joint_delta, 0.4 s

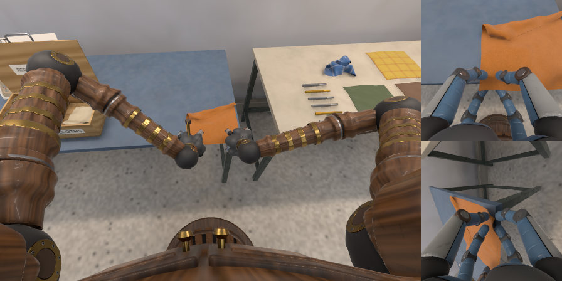R joints 49 75 -133 130 6 -79 -28, 575 -161 19, 66 -1 -75, -52 71 -47, 27, tips 0 -22 179, 24 0 179, 0 24 179, -23 0 179. L joints 19 87 -138 126 -162 81 88, 573 55 20, 67 -1 -74, 51 -71 48, 30, tips 0 25 179, 26 0 179, 0 -24 179, -26 0 179. Torso joints 363. Base. Camera 105 -6 792, 51 -3 -86, -7 -100 0

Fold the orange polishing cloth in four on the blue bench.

R500504506503506500498481t500509497i488500496m500488496r512500496 L503505504502504498497491t500493500i492500500m500503499r508500500 B500500500
